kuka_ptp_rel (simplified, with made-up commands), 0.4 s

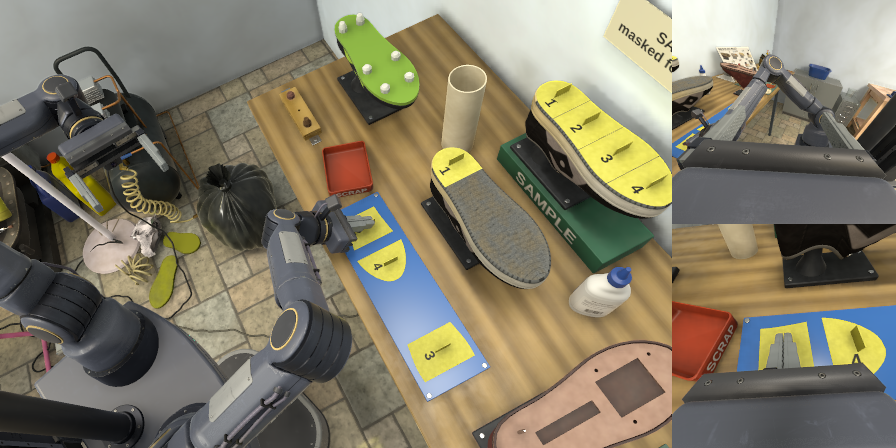R joints -1 57 34 95 64 -68 112, 629 -73 19, 75 -27 -60, -33 -94 0, 1. L joints -54 -10 -60 105 53 93 85, 319 138 347, -8 -99 -13, -99 7 11, 110. Torso joints 516. Camera 323 -452 941, 24 41 -88, 70 -70 -13

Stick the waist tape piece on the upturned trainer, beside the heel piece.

R: PTP_REL {A1 0.63, A2 -4.15, A3 2.73, A4 -3.35, A5 5.08, A6 0.68, A7 -7.94}
R: GRIP(0.0)
L: PTP_REL {A1 -0.01, A2 -0.07, A3 0.09, A4 -0.06, A5 -0.03, A6 -0.03, A7 0.14}
